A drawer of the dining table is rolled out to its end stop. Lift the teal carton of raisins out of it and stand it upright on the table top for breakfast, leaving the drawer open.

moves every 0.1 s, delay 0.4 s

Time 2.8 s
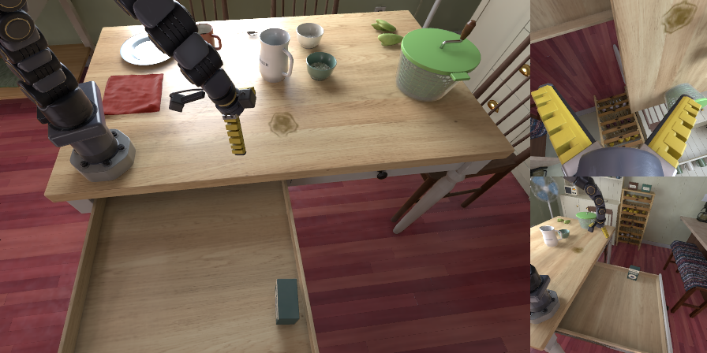C557 R493605344533592523513472595088e444531355

hold
R501502498499498501500
R502505495497496502500
R502509491495493504500
R503513487493490506500
R505515484491488507500
R506515482490487507500
R506516482490486508500
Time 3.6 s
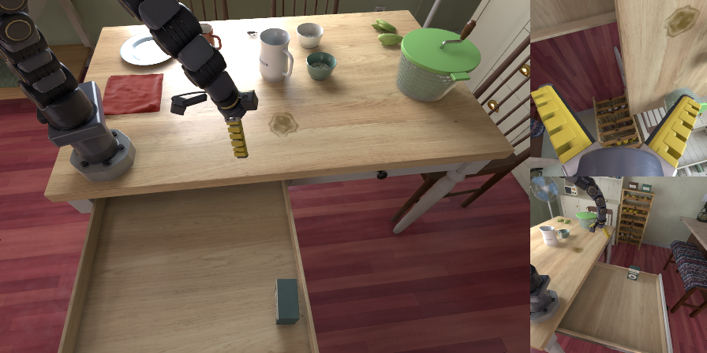C557 R493607343530593521509475596088e445532355

R506516482490486508500
R507515482490486507500
R506516482490486507500
R506516482490486508500
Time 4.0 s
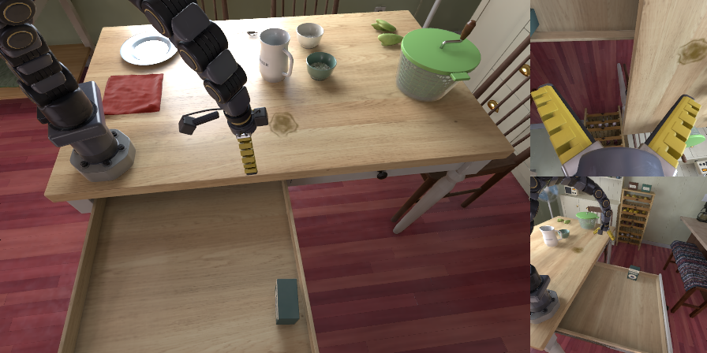C557 R495613336517598512493489599088e452538352

R506516482490486508500
R506516481490486507500
R506516481490486507500
R506515482490486508500
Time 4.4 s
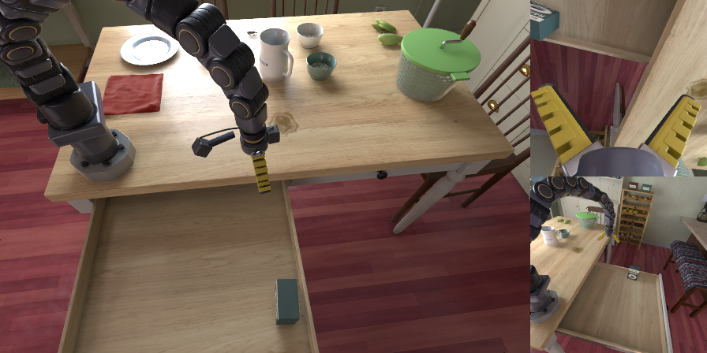C557 R498620327504600499473502596088e458546348

R506516482490486508500
R506516481490486507500
R506515482490486507500
R506516482490486508500
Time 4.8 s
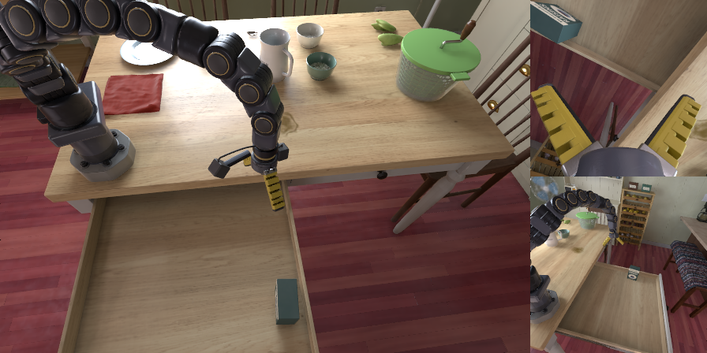C557 R501627319493598484452511587088e462556343

R507515482489486508500
R506516482489486508500
R506516482490486507500
R505517481490486507500
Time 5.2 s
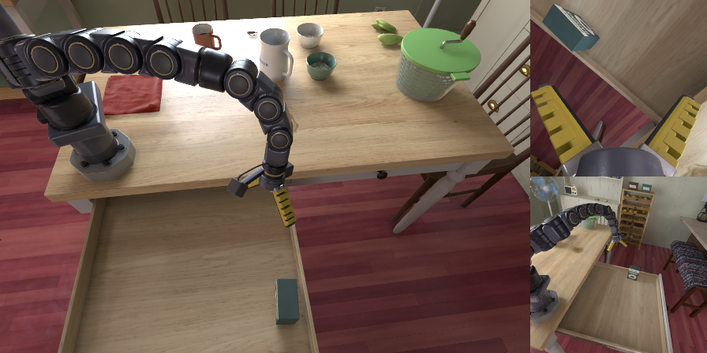C557 R503634311487594467434517573088e466567339

R505516481489486508500
R506517483490486508500
R506517483490486508500
R505516483489486507500
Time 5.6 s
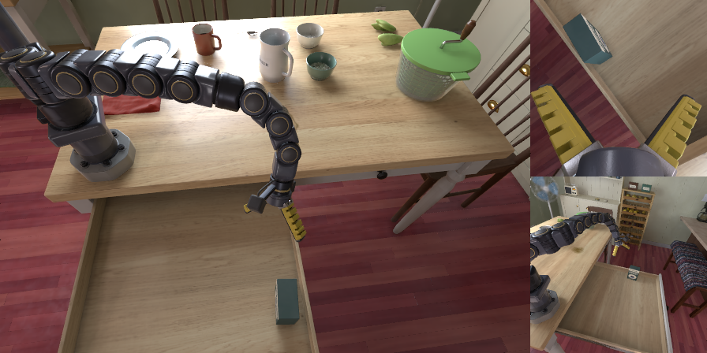C557 R506641303486585450418518555088e470577338

R505518484490486507500
R506519484490486507500
R505519484490486508500
R505518487490487507500
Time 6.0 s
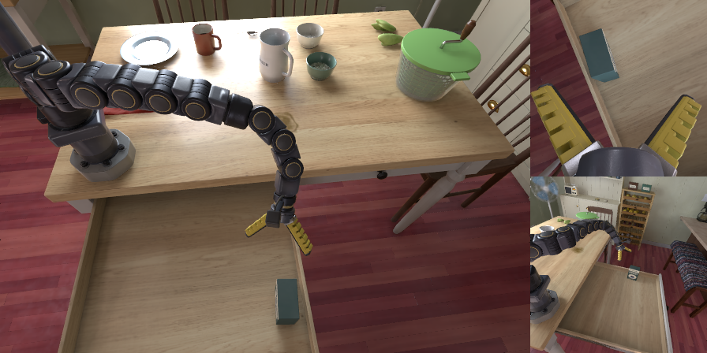C557 R508648295488575434407514534088e473586338

R504516489491488506500
R503513491493490505500
R502511494496493504500
R500507497498496502500
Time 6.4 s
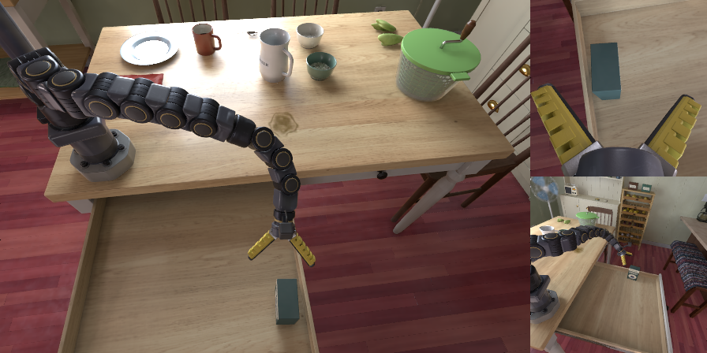C557 R510657288495563422401506512088e475597338

hold
R500500499499500500500
hold
hold
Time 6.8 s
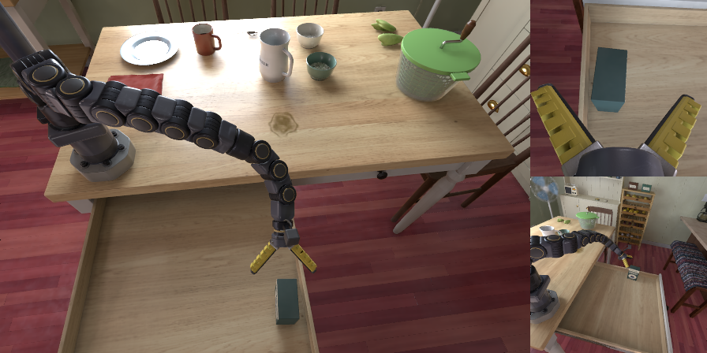C557 R512662284501555417400500499088e475604337

R501503497
R503509493
R505517489e505519496
R506523485e508526497
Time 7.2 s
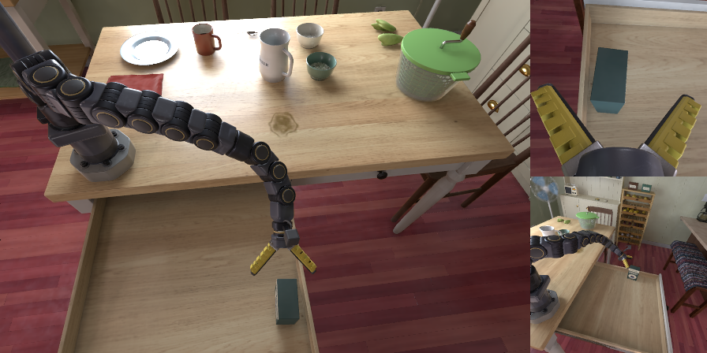C557 R512662284502554416400500498088e474605337

R505524486e506529499
R503519487500500500500e503527500
R502514490e501522501
R501509493e500516501
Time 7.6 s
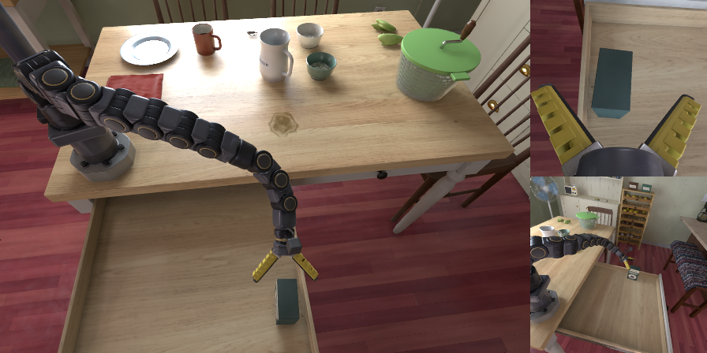C557 R513667281501554416400500498088e475610336

R500506497
R500503499
hold
hold
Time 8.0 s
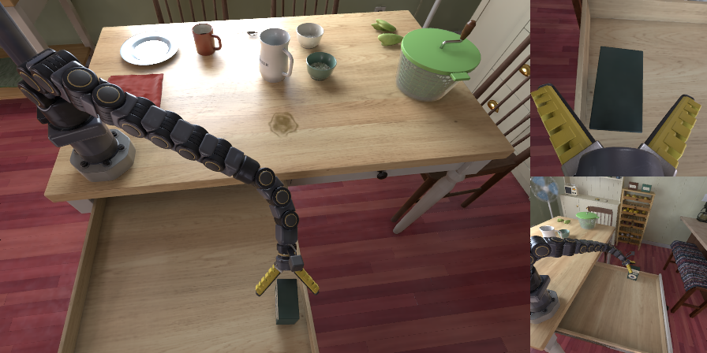C557 R515675275501554416400500499088e477622336

R500499500500500500460
R500500500500500500460
R500500500500500500460
R500500500500500500461
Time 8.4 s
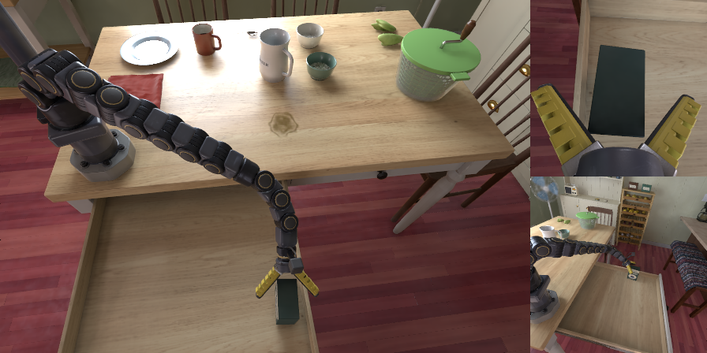C557 R515676275501555416400500499088e477624336

hold
hold
hold
R501496500
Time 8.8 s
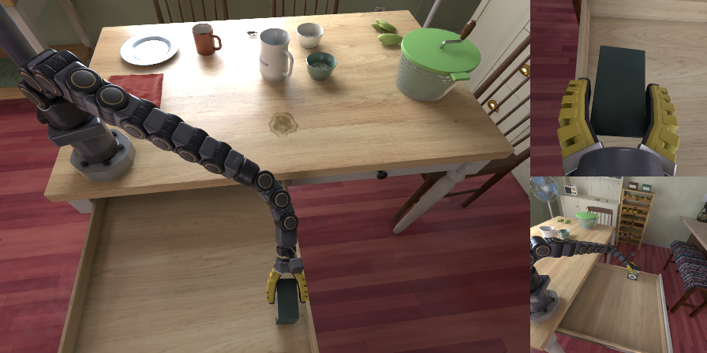C557 R514676275501555416400499499047e477624336

R501491500
R500481500
R498473502
R498461505
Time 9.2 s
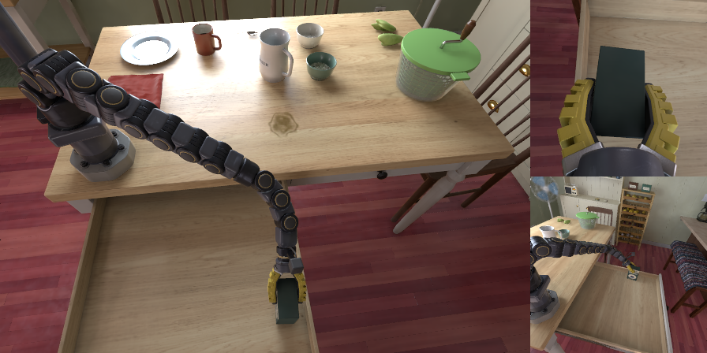C557 R514676275501555416400499499046e477624336

R496454509
R493451513500499500500
R489453518500498500500
R485459525500497500500
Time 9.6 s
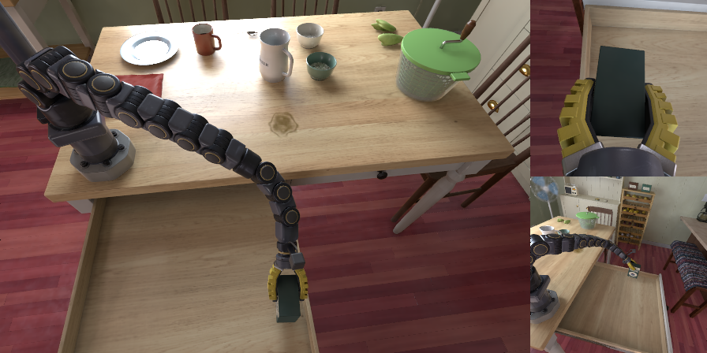C557 R514667275501555416400500498046e478614336

R482467533500496500500
R478476539499495500500
R475483542499495500500
R475488543500495500500
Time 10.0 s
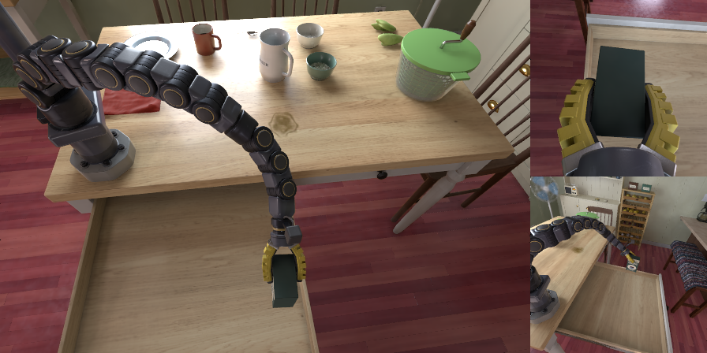C557 R510647282504555417400500496046e478590340

R475491544500495500500
R475493544500495500500
R475496545500495500500
R475496545499495500500
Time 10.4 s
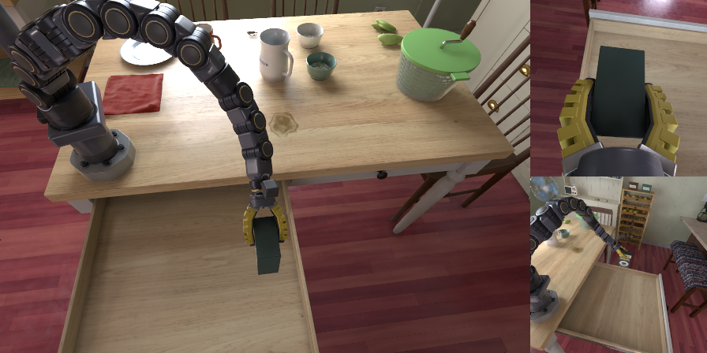C557 R501638299511555417401500487046e472573354

R474497545499495500500
R474496545500495500500
R475498546500495500500
R475499546499495500500e467505552
